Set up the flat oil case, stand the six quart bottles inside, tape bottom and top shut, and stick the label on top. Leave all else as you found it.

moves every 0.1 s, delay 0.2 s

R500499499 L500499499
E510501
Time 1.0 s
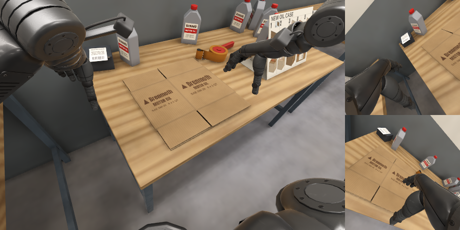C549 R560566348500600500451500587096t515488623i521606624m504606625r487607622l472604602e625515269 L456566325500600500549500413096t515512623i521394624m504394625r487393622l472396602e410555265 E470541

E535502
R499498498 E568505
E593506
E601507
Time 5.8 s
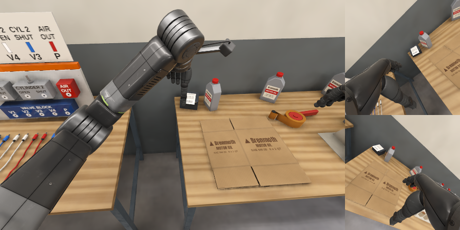C543 R611572325500600500500500600096t515488623i521606624m504606625r487607622l472604602e638536227 L510571356499600500500500400096t523509624i522391623m504398626r487397622l472399604e449570313 E500543

Lt506475498i501492496m500519497r499519499l499518503
Lt506488498i501492496m501518496r501518497l502517501
Lt508495497i501493495m501517494r502518496l504516499
Lt509498497i501493495m501517493r503517494l505515498
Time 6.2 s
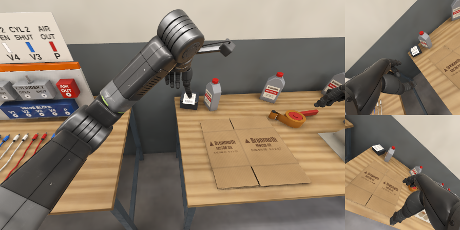C543 R611572325500600500500500600096t515488623i521606624m504606625r487607622l472604602e638536227 L510571356499600500500500400050t541468624i524382619m503425625r484423623l468423611e449570313 E500543

Lt510499497i501493495m501516492r503516493l506515496
Lt510499496i500493495m501515490r502516492l506514495
Lt510499496i500493495m500514489r502515491l506514494
Lt510498496i500493495m500513489r502514489l505513493
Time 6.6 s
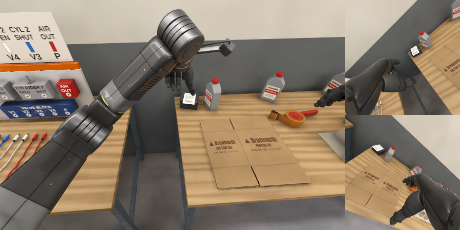C543 R611572325500600500500500600096t515488623i521606624m504606625r487607622l472604602e638536227 L510571356499600500500500400037t552463620i525377616m505446617r488446617l474444610e449570313 E500543

Lt510499496i501493495m499511488r502513489l505513492
Lt509498495i501493494m501510487r502511488l505511491
L498498499t509498494i501494494m500509486r501510487l504508492
Lt509498493i501494494m501507487r501509487l503504494
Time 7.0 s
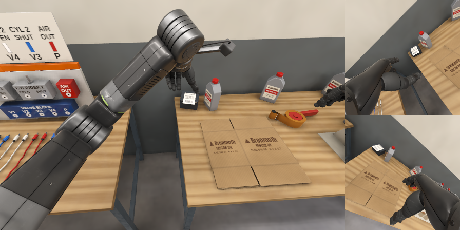C543 R611572325500600500500500600096t515488623i521606624m504606625r487607622l472604602e638536227 L510571356499600500500500400030t565461615i525370611m505463602r491465604l480462601e449570313 E500543

L497498498t509498494i501494494m500503490r501506489l503502495
L498498498t508498494i501494494m500500493r500503491l503501495
Lt508497494i500494494m500499495r500501493l503501495
Lt507497493i500494494m500498495r500500494l503501495
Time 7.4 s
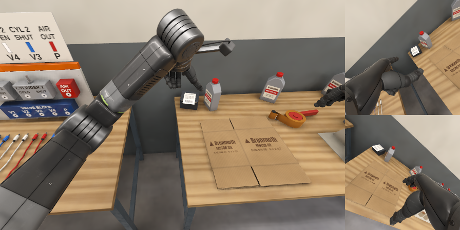C543 R611572325500600500500500600096t515488623i521606624m504606625r487607622l472604602e638536227 L510571356499600500500500400025t577459607i526366607m505473585r492476588l482471592e449570313 E500543

Lt507497493i500494494m500498495r500499494l503501495
Rt505503501i500503499 Lt507497492i501494493m500498495r500499495l503501495
Rt534524502i501513494m500508499r500503499 Lt506496492i501496494m500498495r499498495l502500495
Rt557554489i503522488m500522494r499512496l498504497 Lt505495492m500497495r499498495l502500495
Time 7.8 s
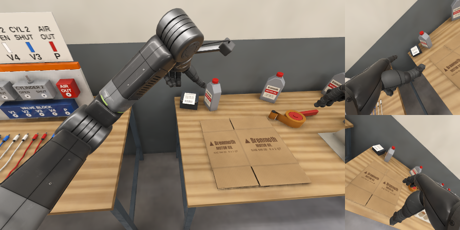C543 R611572325500600500500500600096t515488623i521606624m504606625r487607622l472604602e638536227 L510571356499600500500500400025t587455599i526359601m505471578r492476580l482472586e449570313 E500543

Rt552579468i505531477m500535486r497524488l494507495 Lt505495492i500497496m500497495r499498495l502500495
Rt514587454i504523481m500531484r496527484l491513489 Lt504495492m500497496r499498495l502500495
Rt484564462m501520487r497519487l491515486 Lt504495492m500497496r500497495l502500495
Rt477534481i501506493m501512489r498510492l494511489 Lt503495492m500496496r500497496l502500495
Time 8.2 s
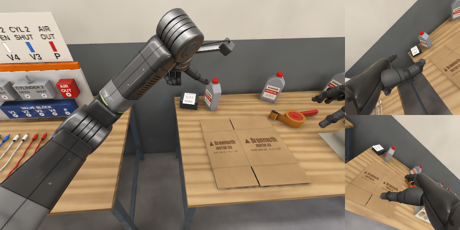C543 R611572325500600500500500600075t573538613i524627613m504629619r486620617l470606601e638536227 L510571356499600500500500400023t594450588i527357598m505467571r492474573l482473580e449570313 E500543

Rr499508492 Lt503495492m500496497r499497496l502499495
Rt494504499i501505495l498504496 Lt503496492m500496497r499497496l502499495
R496501502499501501500t497502499l498505494 L495499499t503496492r499497496l501499495
R491504506498503502500 L488498497501500500500t503496491m500499498r499496496l501499495e485496501
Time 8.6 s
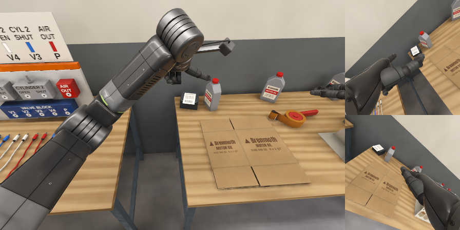C543 R611572325500600500500500600028t559602575i526638603m505652603r483641602l462618591e638536227 L510571356499600500500500400020t599444578i527356596m505462566r492470566l483473574e449570313 E500543

R483510512496505504500i500503496 L478497496t502496491r499496497l501499496e473491502
R478515516495508506500t501500500i500504495 L469496494501501499500t502497492r499496497l501498496e461488501
R474518520494509508500i500502497l500502497 L464497493501501499500t501498495l500498496e454489498
R470520524493511509500i500502497 L457496491502501500500l500498496e446486494
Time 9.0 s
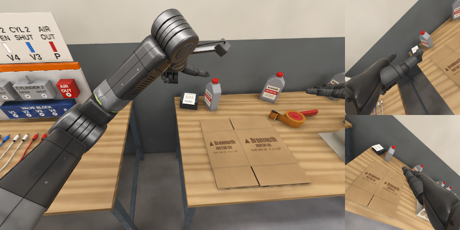C543 R608574327497600498503502600029t556604574i527642599m505653602r483644598l460621588e639542233 L506571355499600501500501400016t603438567i527356596m505460564r490465561l482472568e444568314 E500543

R462524527491513510500i501502497 L449495488502501500500l500498496e439480489
R457527529490514511500t499500500 L442494484502501500500l500498496e431476482
R455527529490514512500e473530550 L438494481502502500500l500498496e427473473
R455526528491515512500i500503496 L439494479l500497496e432478467
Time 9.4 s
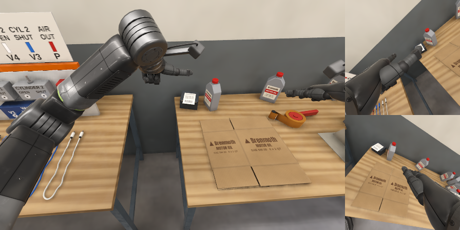C543 R597582336484598490517513598029t557604574i526642599m505653602r483644598l461621588e634567254 L491570352500600503498503400014t604436562i527356596m505460564r490463559l481469563e424563311 E500543

R456526526491515511500i500502497 L441494478501501499500l500497497
R455528525491515512500 L444495477501501499500l500497497
R455528525491515512500 L445495477502502500500l500497497
R454528524490515512500i500503496 L447495476502502500500l499497497
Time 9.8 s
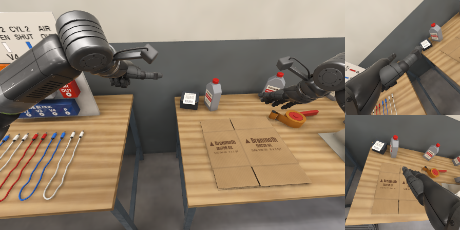C543 R580592346466592482532529590029t556604574i527642599m505653602r483644598l461621588e625578272 L468568345500600506497506400014t604436562i527355596m505460564r490462559l480466558e398555299 E500543

R453527522490515512500 L447495474502501500500
R452527521491515512500 L448495472502501500500l500499499
R451528520491515513500 L447495469502501500500
R452528518491515512500 L448494467502501500500i500499499
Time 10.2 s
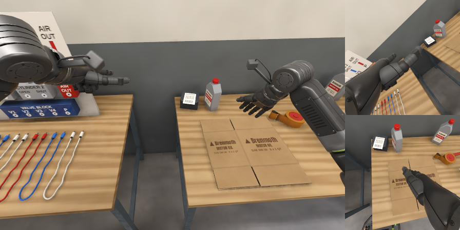C543 R563603356448583479542547578029t556604574i526642599m505653602r483644598l461621588e612585284 L448566337501600509495509401014t604436562i527355596m505460564r490463559l479463555e381557282 E500543

R452528517491515512500i500502498 L449494466502501500500
R451528516491515512500 L451494466502501500500
R451528515491515512500i500502497 L454495467502501500500i500501500
R452529513491516513500i501502497 L463495471501501500500
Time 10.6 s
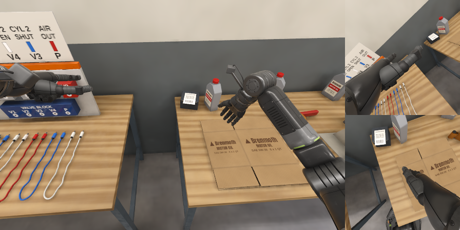C543 R543613364431570481547563562029t556604574i526643598m505653602r483644598l461621588e598592291 L428565325501599512493512401014t604436562i527355595m505460564r490463559l479462555e367553254 E500543

R452529512491516512500i500500499 L473496478501501500500i500502501
R452529511491515512500i500499501 L486497488
R450530511490515512500 L494498496i500500501
R451531510490515513500
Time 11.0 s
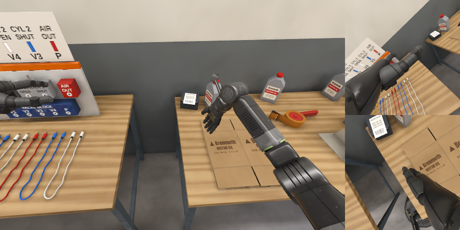C543 R524624370418556489546577543030t556604574i527645595m505653602r483644598l461621588e584599295 L414563315501599514492514401013t604436562i526356596m505460564r490463559l479462555e366543224 E500543

R452529508491515512500e465509500
R460524505493513510500e471507500
R471517503495510507500e479504500
R484509502497506504500
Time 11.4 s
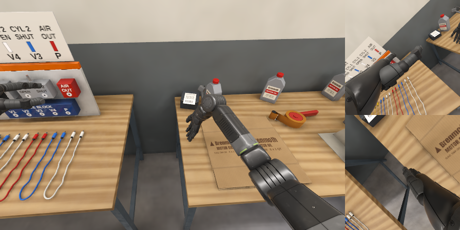C543 R505635374409540499539589524030t556604574i527643597m505653602r483644598l461621588e569603295 L412563314501599514491514401013t604436562i526356597m505460564r490463559l479462555e367541220 E500543

R494504500
L502499499
hold
hold
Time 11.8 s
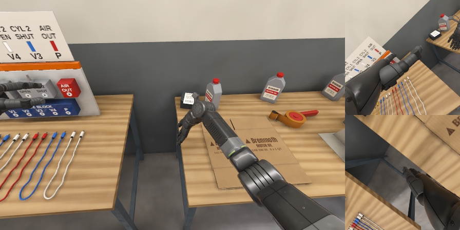C543 R496640376406534506535592516030t556604574i527643597m505653602r483644598l461621588e563604295 L412563314501599514492514401013t604436562i526356597m505460564r490463559l479462555e367541221 E500543

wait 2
R501498500 L502499499
R502497500 L503499500
hold
Rl500499500
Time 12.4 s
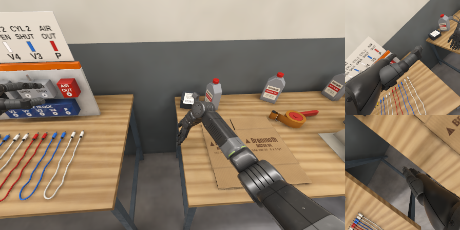C543 R496640375406535506535592516030t556604574i527643597m505653602r483644598l461621588e563604295 L412563314501599514492514401013t604436562i526356597m505460564r490463559l479462555e367541221 E500543

hold
hold
Rl499504495 B498497500
L502499499 B494489501
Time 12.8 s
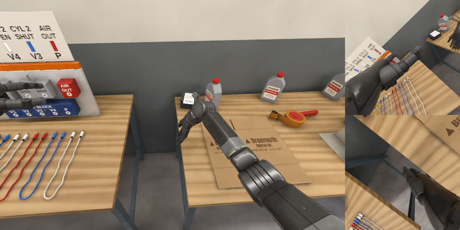C543 R496640375406535506535592516030t556604574i527643597m505653602r483644598l461619590e563604295 L412563314501599514491514401013t604436562i526356597m505460564r490463559l479462555e366542221 E500543

B487478502
B480466503
B474456504
B471449505
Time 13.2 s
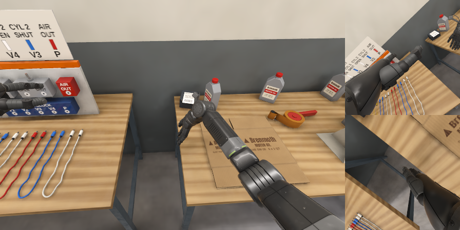C543 R498640375406535505535592516030t556604574i527643597m505653602r483644598l461621588e566604294 L413564313502599514492514401013t604436562i526356597m505460564r490463559l479462555e369542220 E500543

B468444505
B468444505
B470447504
L497500501 B472451504
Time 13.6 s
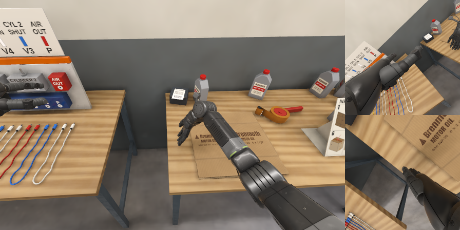C543 R497639375406534506535592516030t556604574i527643597m505653602r483644598l461621588e564604295 L413563313501599514491514401013t604436562i526356597m505460564r490463559l479462555e367542222 E500543

B476458504
B481468503
B488480502
B495491501
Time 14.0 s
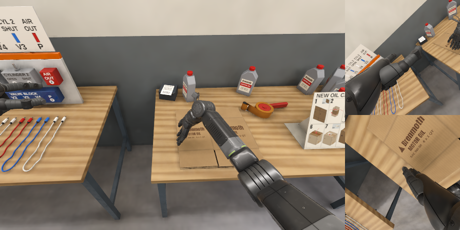C543 R496639376406534506535592516030t556604574i527643597m505653602r483644598l461621588e562604296 L412563314501599514492514401013t604436562i526356597m505460564r490463559l479462555e365541221 E500543

B501491501
B504481501
B507466503
B509453504
